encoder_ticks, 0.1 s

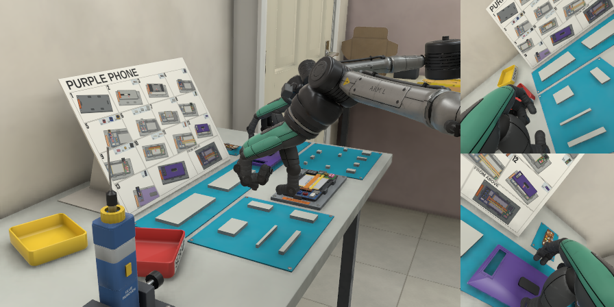R joints 91 25 -92 57 63 -53 42, 716 -154 892, 0 0 -100, 100 0 0, 65, tips 15 7 124, 24 87 126, 6 87 126, -10 40 66, -21 39 60. L joints 98 78 -92 119 61 -65 53, 507 301 960, 0 0 -100, -100 -9 0, 17, tips 17 -24 107, 17 -69 108, 7 -43 74, -10 -41 66, -21 -39 60. Torso joints 243. Base. Camera 216 945 1263, 46 -83 -31, -87 -49 1
3079,2334,1007,2701,2770,1441,2524,65,15,7,124,24,87,126,6,87,126,-10,40,66,-21,39,60,3161,2935,1006,3405,2740,1313,2654,17,17,-24,107,17,-69,108,7,-43,74,-10,-41,66,-21,-39,60,243,0,0,2048

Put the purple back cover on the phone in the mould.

3081,2342,1007,2716,2767,1436,2531,65,15,7,124,24,87,126,6,87,126,-10,40,66,-21,40,60,3161,2935,1006,3406,2739,1312,2654,17,17,-24,107,17,-69,108,7,-43,74,-10,-41,65,-21,-39,59,243,0,0,2048
